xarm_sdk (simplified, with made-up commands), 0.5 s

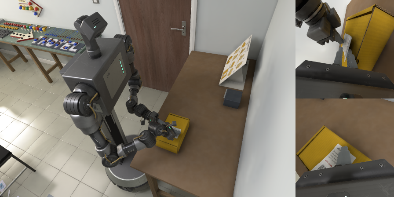R 479 -22 875, 53 45 -72, 65 -76 0, 0. L 387 5 881, 93 -27 -26, -26 5 -96, 14. Base. Camera 622 -677 1944, -30 62 -73, 94 30 -13
right.set_servo_cartesian([479.4, -21.7, 875.4, -180.0, -44.4, 40.5])
right.set_gripper_position(0)
left.set_servo_cartesian([386.5, 4.9, 881.2, -105.2, -1.5, -105.6])
left.set_gripper_position(110)
base.move(0.0, 0.0, 0.0)

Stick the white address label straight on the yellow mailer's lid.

right.set_servo_cartesian([480.4, -23.3, 871.6, -180.1, -44.1, 40.4])
left.set_servo_cartesian([328.3, 28.3, 879.9, -105.3, -1.5, -105.6])
left.set_gripper_position(341)
